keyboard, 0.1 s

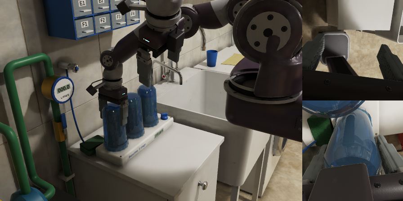R -149 495 937, -5 100 -1, 82 4 -56, 83. L 15 212 645, -4 90 43, 65 -31 70, 94. Camera 655, -1 42 91, 100 3 0

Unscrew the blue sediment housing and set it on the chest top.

R> i1 q11 x9
